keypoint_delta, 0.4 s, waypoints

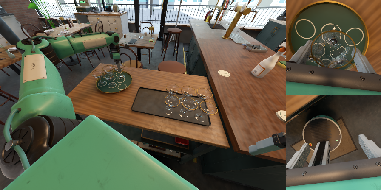R 341 282 28, 1 100 0, 84 -1 -53, 110. L -194 414 682, 1 100 0, 26 0 -97, 89. Base. Camera 563, 0 74 67, 100 0 0

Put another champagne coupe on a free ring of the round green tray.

R500500500500500500500500500 L494517509503499505497499493 B500500500
